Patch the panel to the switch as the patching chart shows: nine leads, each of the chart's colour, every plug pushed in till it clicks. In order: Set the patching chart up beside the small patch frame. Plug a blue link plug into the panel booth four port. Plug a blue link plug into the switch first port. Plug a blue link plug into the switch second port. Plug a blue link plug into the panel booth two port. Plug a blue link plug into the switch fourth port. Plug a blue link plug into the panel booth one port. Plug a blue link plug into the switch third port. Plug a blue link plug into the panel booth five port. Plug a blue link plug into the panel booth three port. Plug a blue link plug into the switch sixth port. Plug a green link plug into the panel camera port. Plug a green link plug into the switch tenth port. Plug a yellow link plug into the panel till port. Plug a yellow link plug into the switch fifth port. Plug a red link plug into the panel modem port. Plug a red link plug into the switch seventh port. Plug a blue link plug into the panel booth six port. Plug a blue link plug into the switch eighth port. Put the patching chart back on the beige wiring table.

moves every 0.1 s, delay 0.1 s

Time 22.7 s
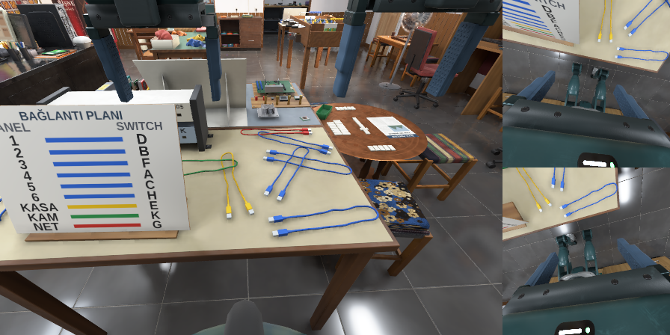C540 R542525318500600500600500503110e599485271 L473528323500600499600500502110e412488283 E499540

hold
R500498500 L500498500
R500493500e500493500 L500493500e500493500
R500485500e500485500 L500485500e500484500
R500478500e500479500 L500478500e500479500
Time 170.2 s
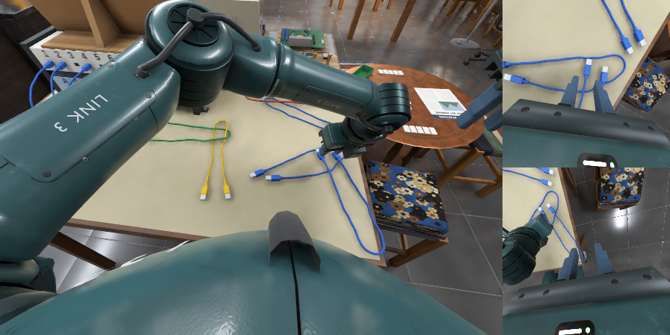C553 R587556317502598518599500488031e631522249 L550603344493592540598500518029e483529313 E508552

R501497502500495499500
hold
R500500500
hold
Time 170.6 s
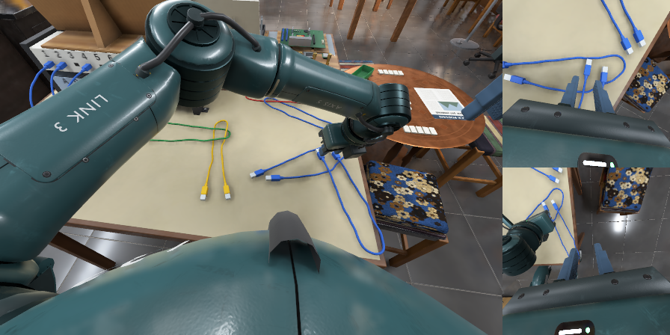C553 R588553319500598518600500503031e631521250 L550603344493591540598500518029e483528313 E508552

L500501501501500500500
L500503502505500501500e502507500
L500506503509500502497e504511499
L500509505514500503500e504516498
L500511507517500503500e507520497
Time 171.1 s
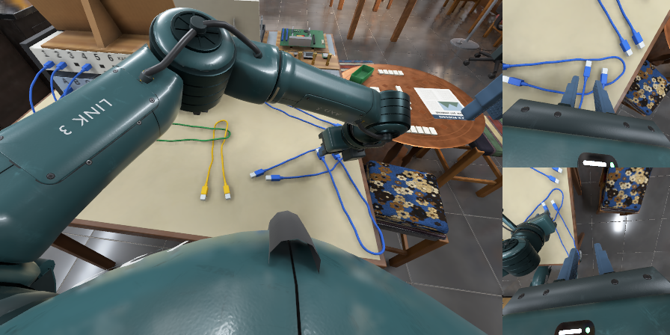C553 R588553319500598518600500503031e631521251 L550604345492588546598500518029e484531313 E508552

Re500500500 L500514507514500502500e506523497
L500517507509500502500e503524497
Re500497499 L499516507505500501500e500520499
L499512504e501514499
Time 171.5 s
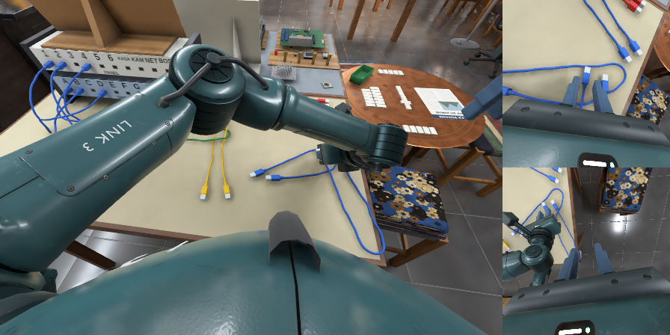C553 R588553319500598518600500503031e631521251 L550609348488577562598500518026e486540312 E508552

L499506502e499507500
hold
hold
L500500500500500500475
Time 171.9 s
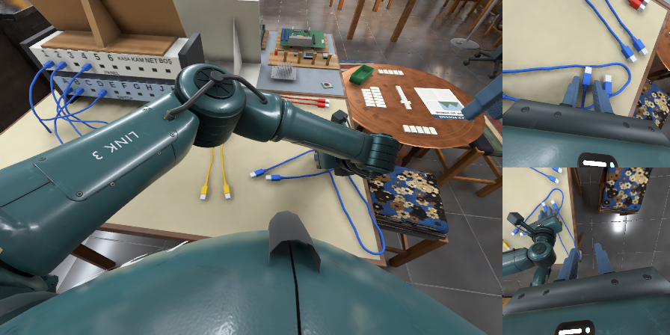C553 R588553319500598518600500503031e631520250 L549613349488576564598500518026e486544311 E508552

hold
hold
hold
hold
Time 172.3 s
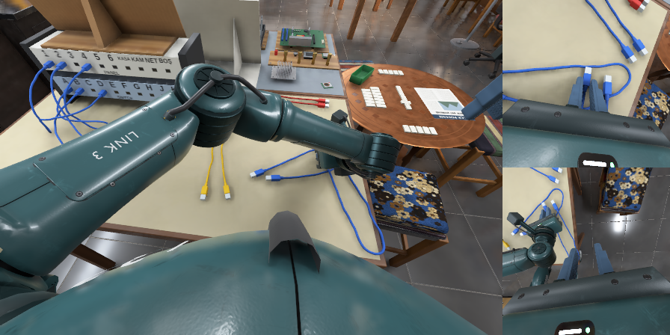C553 R588553319500598518600500503031e631521250 L549613350488576564598500518013e486544311 E508552

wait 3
R493510506501500500500 L500489499
R485522512503501500497 L497477496
R478533517505502500500 L484473488500498500500
R473538521507502500500 L470477480501497500500
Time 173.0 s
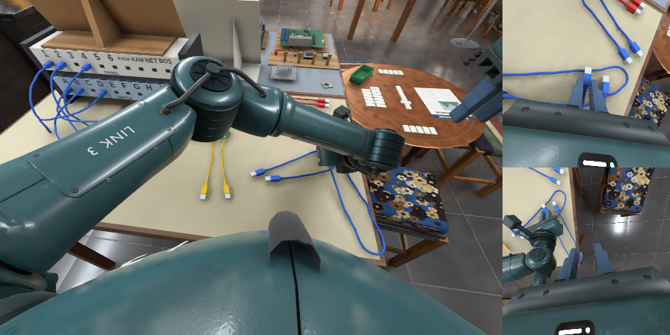C553 R585557321500598519600500502030e630521252 L549608349489576564598500518013e485541312 E508552

R471540523507502500500 L462484476502497501500
R471541523507502500500e491506524 L458490475501497501500
R472542522507502500500e489508526 L456494473501497501500
R471542523507502500500e487509528 L454496472501496501500
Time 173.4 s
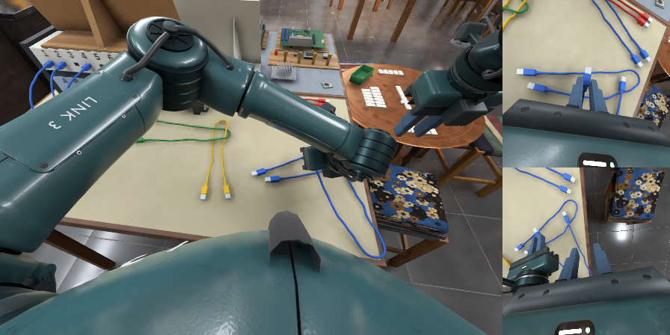C553 R574574330501596528600500499028e627524262 L535601339487575565598499521013e474533318 E508552

R472542523507502500500 L455498473502496501500
R474541523507502500500 L456499474502496501500
R481539520506502500500 L461499477501497501500
R488535517504501500500 L468500481501497501500e491487501
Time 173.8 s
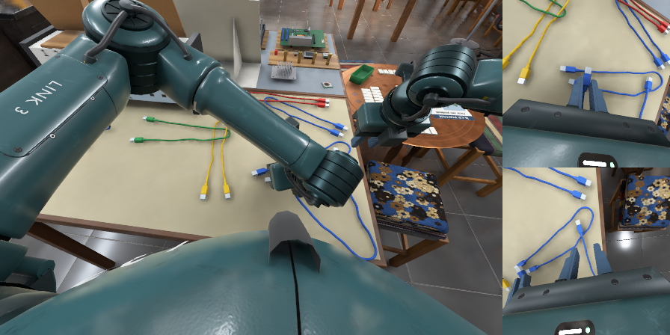C553 R562591340502593537600500496028e621529274 L516599328483573566597499525013e463529321 E508552

R495526512 L478500487e497486499
R499515507 L488500491
R500507502 L494500496
L498500499
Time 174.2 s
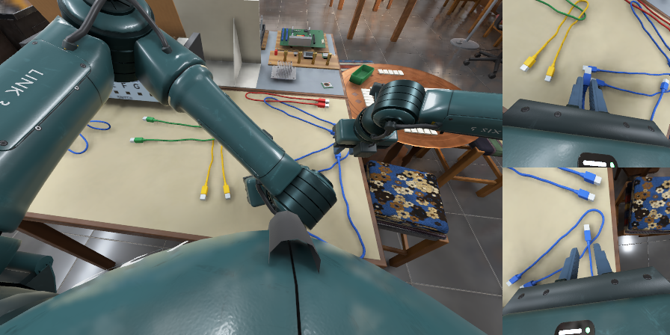C553 R558603345502592540600500495028e617534280 L506599322481572567596499528013e460525322 E508552

R500500500
hold
hold
hold
R502502504504502500497
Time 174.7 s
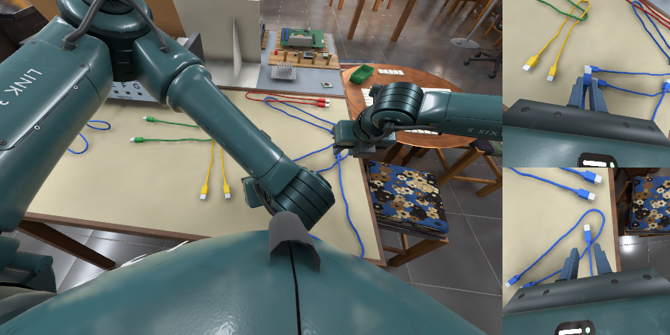C553 R558603345502592540600500495028e617535280 L506599322481572567596500528013e460525322 E508552

R503505507508504499500
R504508510512505498500
R504510512513506498496
R504513511511505499500
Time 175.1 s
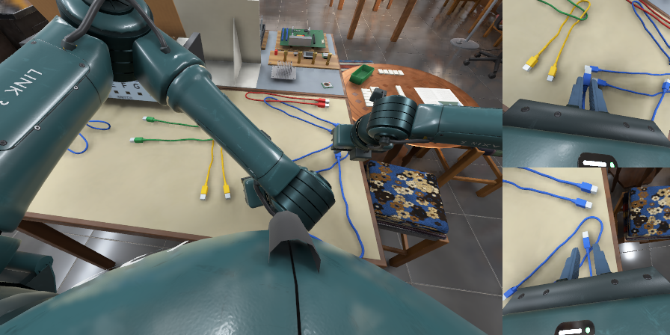C553 R560605348505587549600499490025e617537280 L506599322481572567596500528013e460525322 E508552

R503516510507503500500
R502515508
R501511505501500500500
R501506502
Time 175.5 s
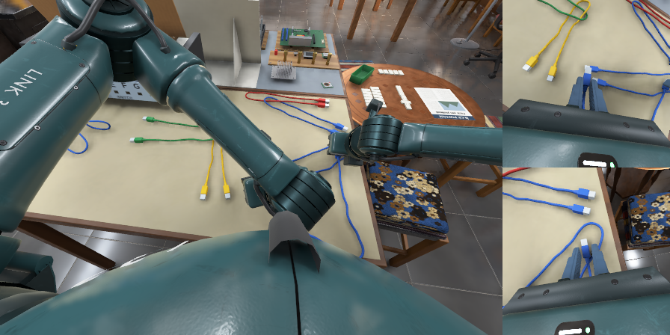C553 R561611352509581558599500485021e616542281 L506599322481572567596500528013e460525322 E508552

hold
hold
R500500500500500500479
hold
hold
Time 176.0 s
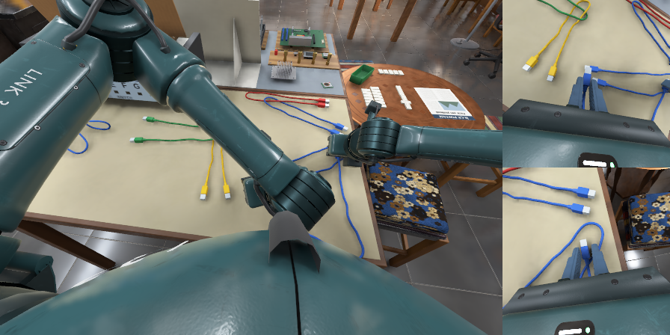C553 R561612353509581558599500485018e615542281 L506599322481572567596500528013e460525322 E508552

hold
hold
hold
R500487500 L494489503500502501500
R499473499 L486477507500505501500
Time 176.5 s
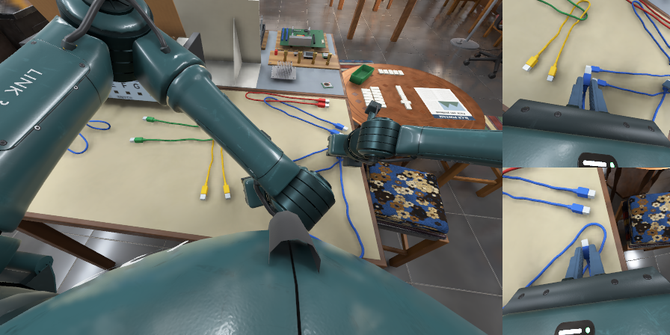C553 R561612353509581558599500485013e615542281 L506599322481572567596500528013e460525322 E508552

R498460496 L479466510500508500500
R497454492 L476460512500510500500
R496451485e507474491 L474456513500510500500
R495452480 L474455513500510500500
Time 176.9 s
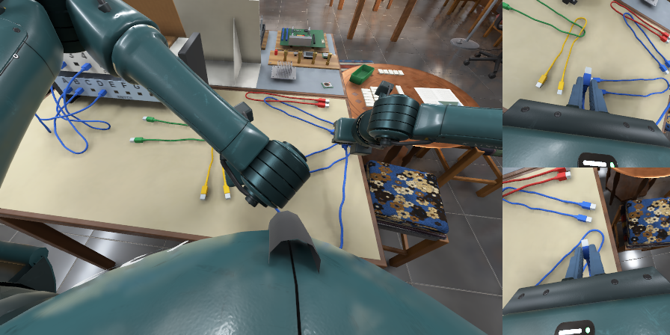C553 R560597351508581558599500485013e618536279 L498586326488572568599500517013e445515321 E508552

R494454477 L474455514500510500500
R494455475 L475455515500511500500
R494454474 L474455514500511501500
R494455475 L474457513500510501500
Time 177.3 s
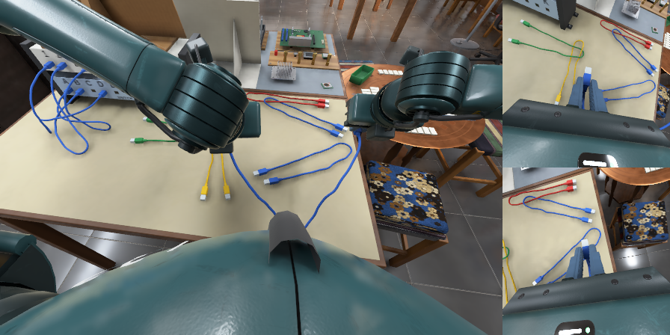C553 R558578342508581559599500485013e620526274 L487568331499572569600500502013e419504313 E508552

R494455475 L476461511500509500500
R493455475e499476491 L480467509500507500500
R494460478e498478492 L486478505501505500500
R496467482e498482493 L492487503501503500500
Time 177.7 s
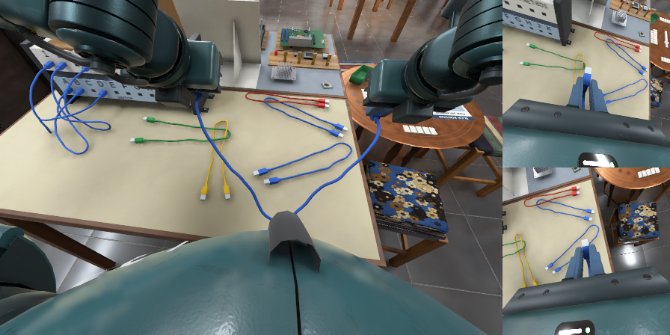C553 R556559331509581559599500486013e621517270 L477551336508573568599500488013e399503300 E508552

R497478489 L496494502
R498487493
R499495497
hold
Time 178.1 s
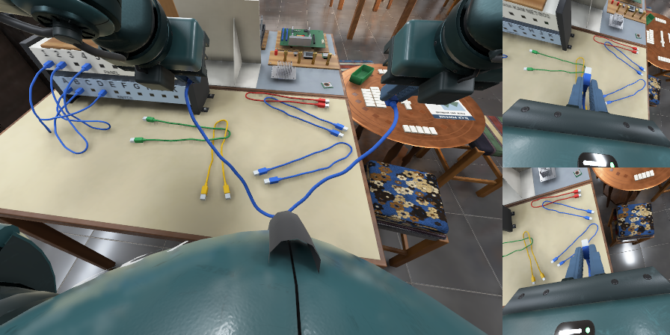C553 R554548325509581558599500485013e620512268 L475547337510572569599500486013e395504297 E508552

hold
hold
B500502500
B501505500
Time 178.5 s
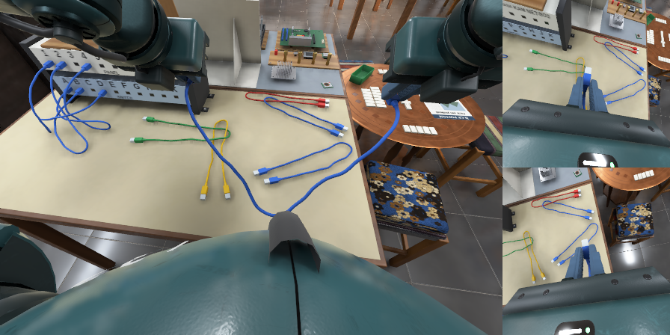C553 R554548325509581558599500485013e620511268 L475547337510572569599500486013e395504297 E508552

B501509500
B502512500
B502516501
B502519501
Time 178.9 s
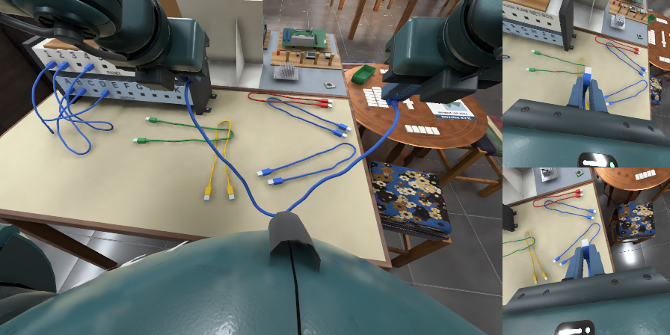C553 R554548325509581558599500485013e620512268 L475547337510572569599500486013e395504297 E508552

B502523501
B503525500
L500500500 B504529501
B504531501
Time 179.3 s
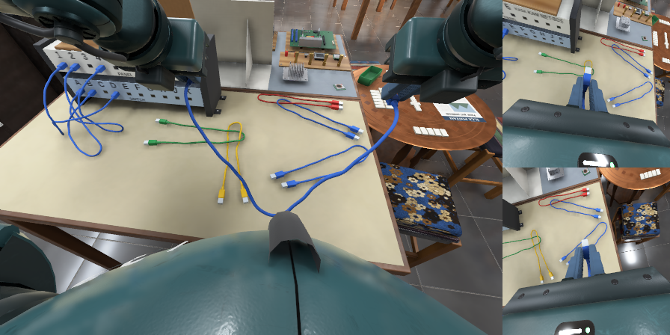C553 R554548325509581558599500485013e619512268 L475547337510572569599500486013e394504298 E508552

B504533501
B504535501
B504537501
B504538501
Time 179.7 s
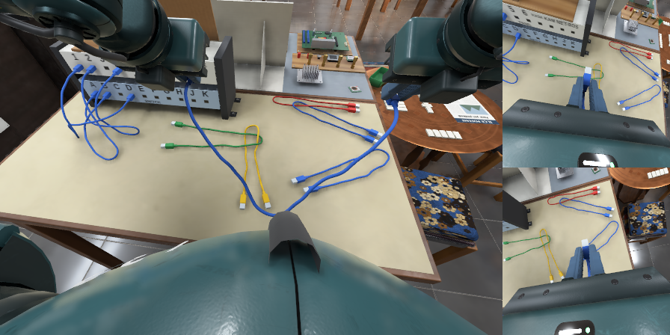C553 R554548325509581558599500485013e620512268 L475547337510572569599500486013e395504297 E508552

B504539501
B505540501
B505540501
B505540501
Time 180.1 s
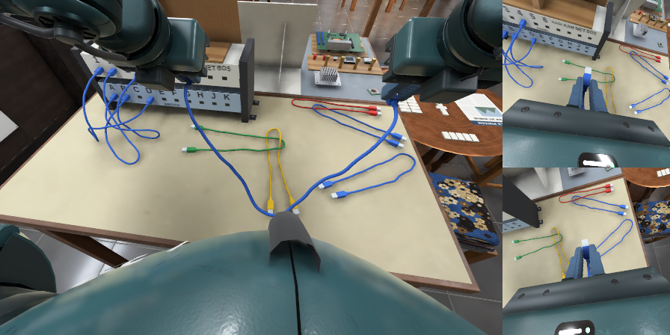C553 R554548325509581558599500485013e620512268 L475547337510572569599500486013e395504297 E508552

B504539501
B504539501
B504538501
B505536501
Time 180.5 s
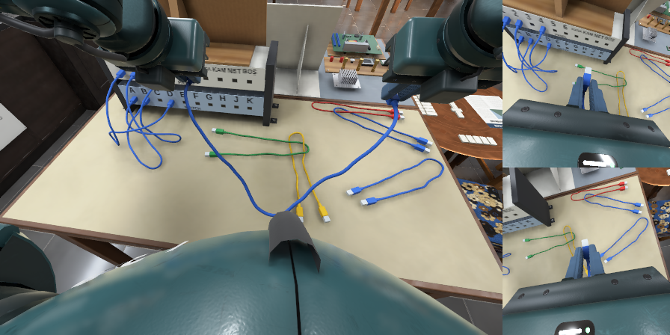C553 R554548325509581558599500485013e620512268 L475547337510572569599500486013e395504297 E508552

B504534501
B504532501
B503530501
B503527501
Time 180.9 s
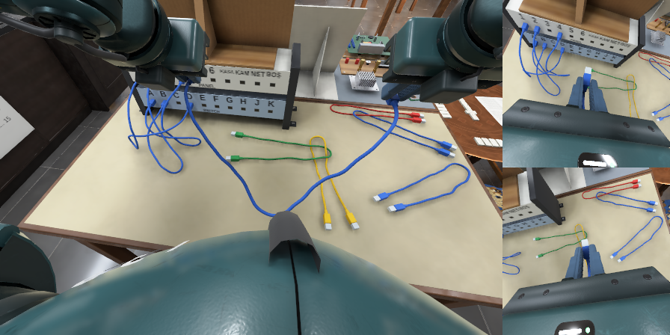C553 R554548325509581558599500485013e620512268 L475547337510572569599500486013e395504297 E508552

B503524501
B503522501
B502518501
B502515500
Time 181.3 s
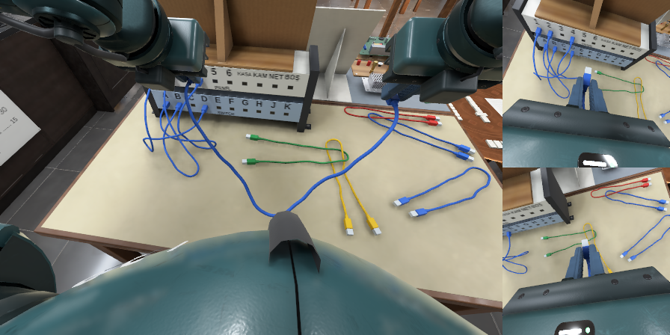C553 R554548325509581558599500485013e619512268 L475547337510572569599500486013e394504297 E508552

B501511500
B501507500
B500503500
hold
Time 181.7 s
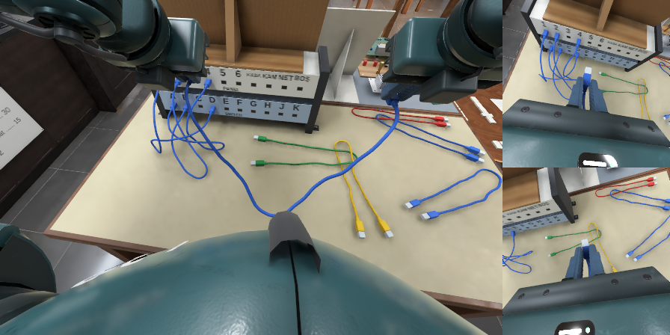C553 R554548325509581558599500485013e620512268 L475547337510572569599500486013e395504297 E508552

hold
hold
hold
R490504506 L496507509
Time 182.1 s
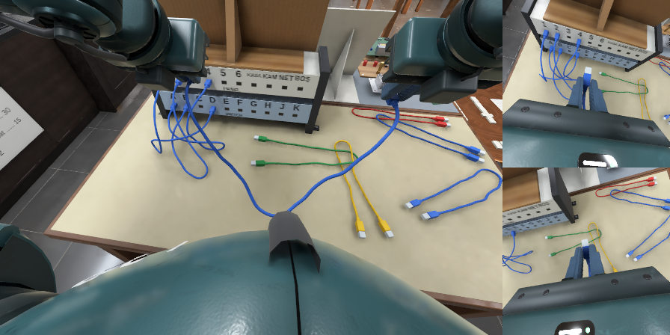C553 R554548325509581558599500485013e620512268 L475547337510572569599500486013e395503297 E508552

R480509513 L491514520
R469515521 L485522530
R463517525 L483527536501501500500
R460518526501500500500 L482529539
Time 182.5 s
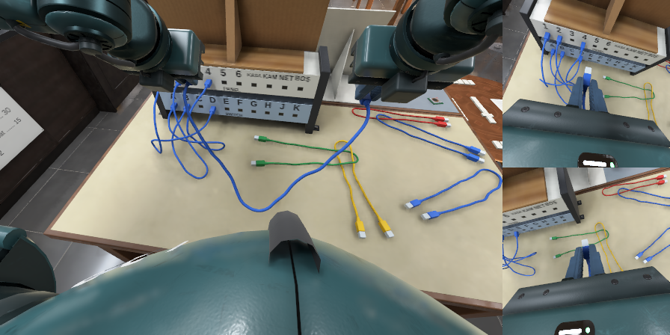C553 R545552331509581558599500485013e614511276 L471554346510572569599500486013e392508298 E508552

R459518526 L482529539
R459519526 L482529539
R459519526e459503528 L483529537e496514501
R459519527501500500500 L486531530501501499500e498513502
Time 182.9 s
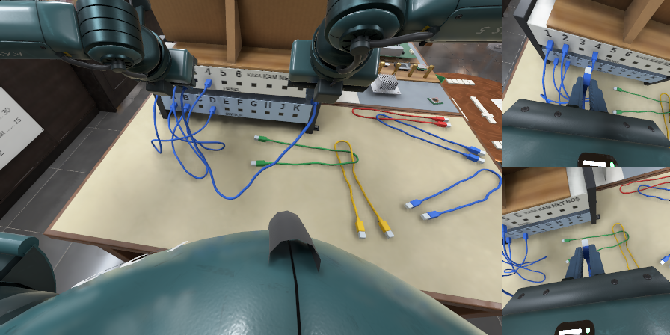C553 R530559341509581558599500485013e598512291 L465565361510572569599500485013e389518298 E508552

R460517526 L490534521e499513503
R464516523 L495537512
R471512519501500501500 L499536507
R481508513 L500536505
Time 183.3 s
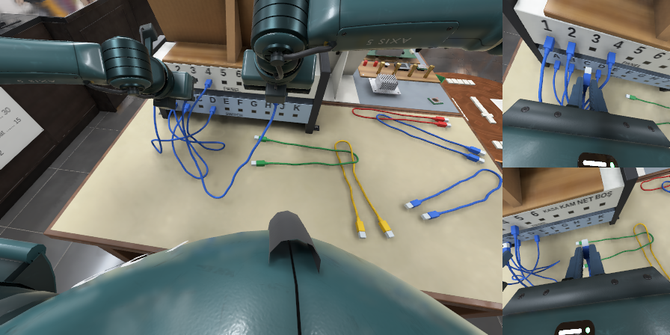C553 R513567351510581558599500485013e581515300 L461579370511571569599499484013e389523300 E508552

R488505508 L501535505
R495502504 L502531508
L503526511
L502517512
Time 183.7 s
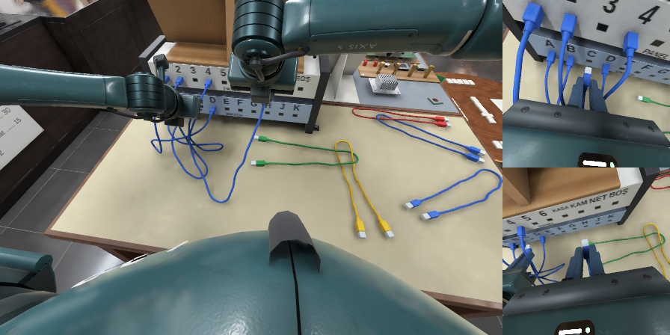C553 R507570355509580559599500485013e575517303 L461595374511571569599499485013e392530303 E508552

L501510510
hold
hold
hold
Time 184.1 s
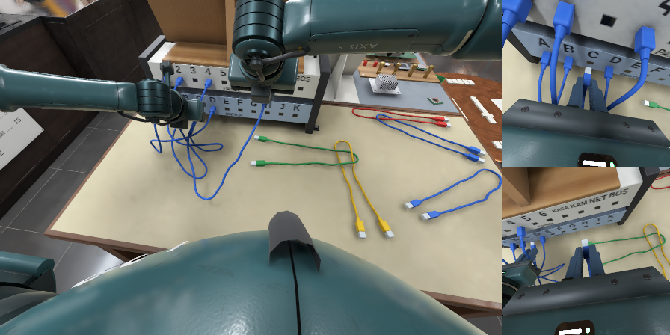C553 R507569355509580559599501485013e575517303 L461599377512571569599499485013e394532306 E508552

hold
hold
L502499505
L503498509500500501500
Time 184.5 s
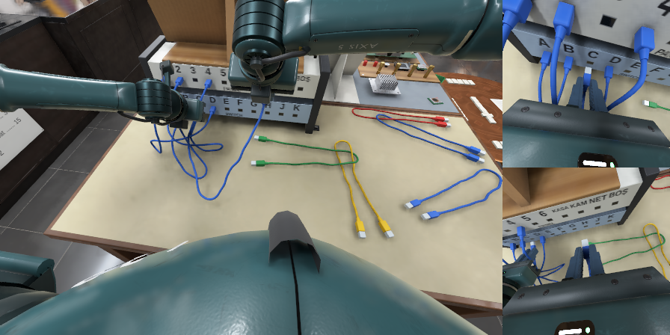C553 R507569355509580559599501485013e575517303 L461599377511571569599499485013e394532306 E508552

L503498510
L502499509
L502500507
L501500507
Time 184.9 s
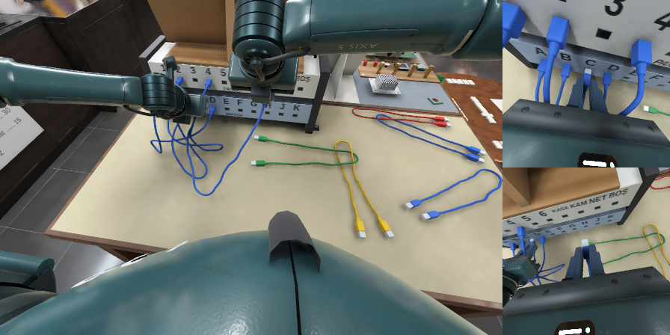C553 R507569355509580559599500484013e575517303 L463598381511571569599500485013e396531308 E508552

L501500507e504498503
Le503497502
hold
hold
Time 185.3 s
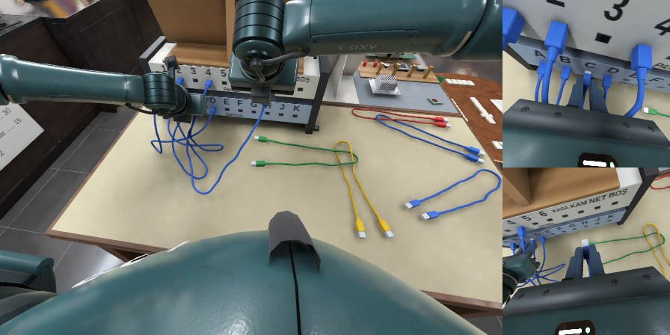C553 R507570355509580559599501484013e575517303 L463598382511572569599500485013e397531309 E508552

L501500506
L502500509
L502500511
L502500513
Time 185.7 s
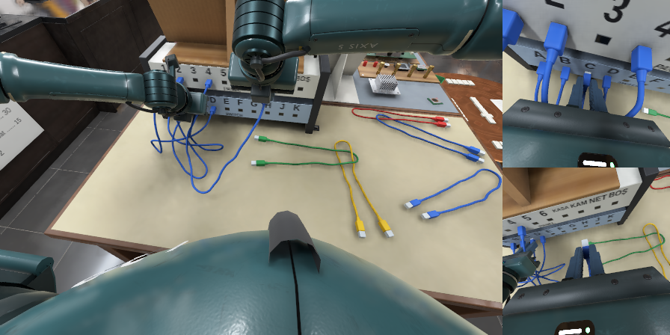C552 R507569355509580559599501485013e575517303 L463598383511572569599500485013e398530309 E508552

hold
L502500510
hold
L502500509
L501500506
L501500502
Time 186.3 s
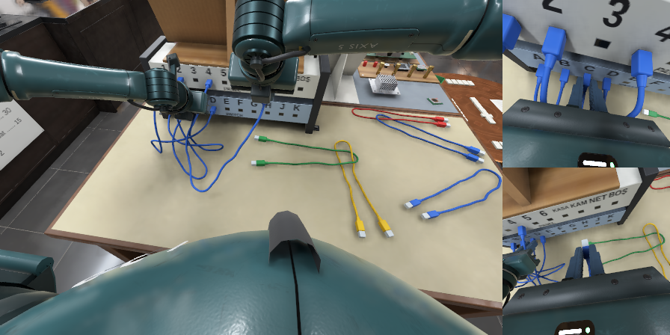C552 R507569355509580559599500484013e575517303 L463598384510572568599500485013e399530310 E508552

L501500500
L501500499
L501500500
L501500501
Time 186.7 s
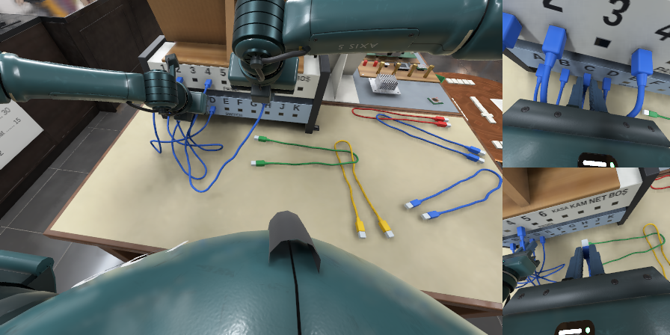C553 R507569355509580559599500485013e575517303 L463598383510572569599500485013e398531309 E508552

hold
hold
L501500501500500500510
L501500501500500500506
hold
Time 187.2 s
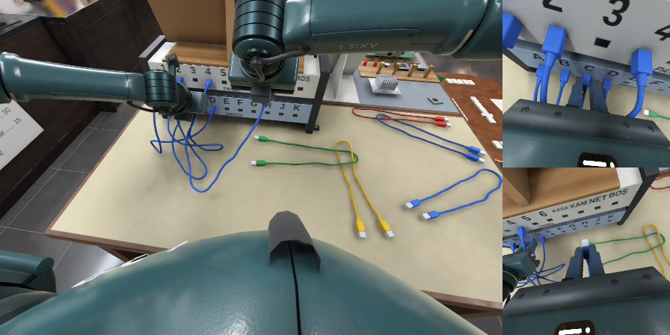C553 R507569355509580559599500484013e575517303 L463598383511572569599500485019e398531309 E508552

L499500501
hold
L499495495
L498486487
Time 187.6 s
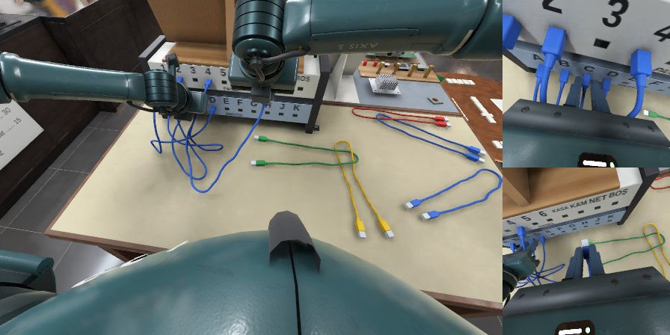C553 R507569355509580559599501484013e575517303 L463598383511571569599500485019e398531309 E508552

L497476479
L496468474500500500503
L496461475
L497453478500500500503
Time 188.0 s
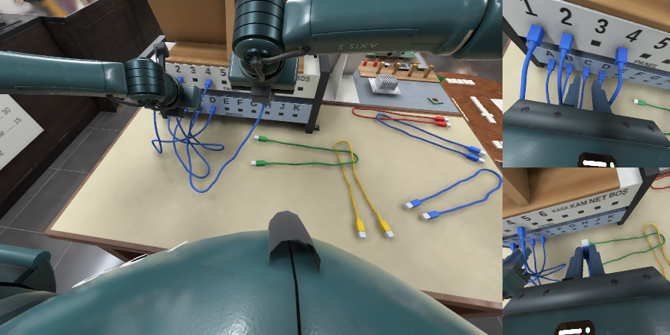C553 R507569355509580559599501485013e575517303 L461587374511571569599500485022e393527304 E508552

L496450478498500500500e488479482
L492452475495501501505e487479479
R492500503 L485459468488503503500
R481500508 L479469460481505504500
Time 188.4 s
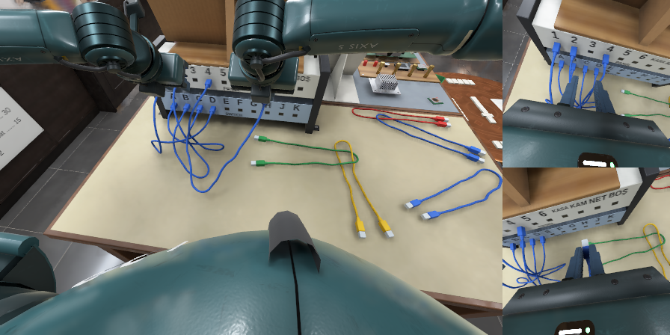C553 R507569355509580559599501485013e575517303 L459569365511573567599500484030e386519296 E508552

R468500514 L474477454477507505500
R458500519 L473480450475508506500
R452501522 L475482452476507506500
R451503524 L477484458478506506500
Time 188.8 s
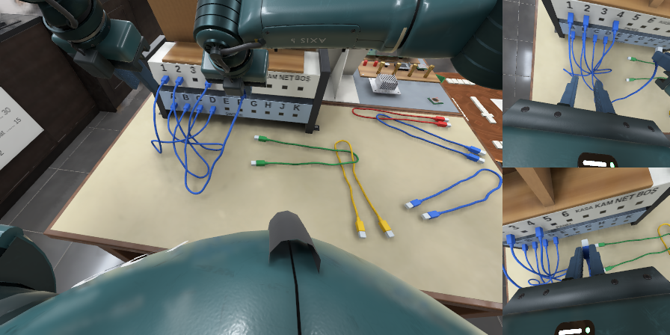C553 R495569361509581558599500484013e562518305 L449558347510590542597501475030e380517286 E508552

R463508525 L482488469483505504500
R480515526 L489492479489503503500e499495495
R494516523 L495496489494502502500
R500513515 L499498496497501501500
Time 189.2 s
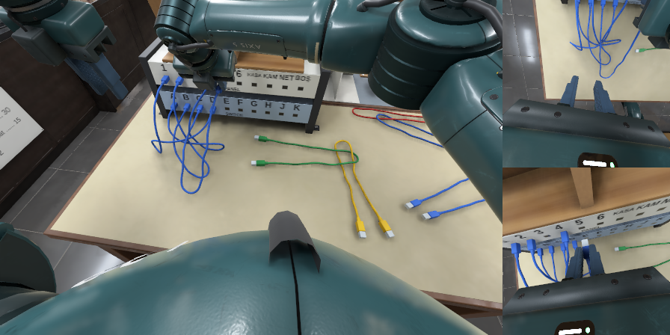C553 R480574372509581558599500484013e543524305 L442553332506598518594500467030e378516282 E508552

R501507508
hold
hold
hold
